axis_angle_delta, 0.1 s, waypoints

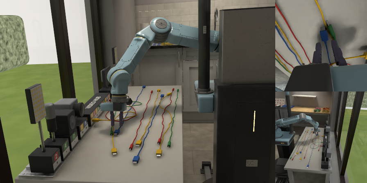R -257 550 41, -21 1 -98, 6 100 0, 25. Base. Camera -1315 292 469, 95 16 -26, 14 -99 -6

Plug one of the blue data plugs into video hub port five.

position: 0.8 -0.1 -2.1; rotation: -0.01 0.00 -1.00 0.7
base: 0.0 0.0 0.0
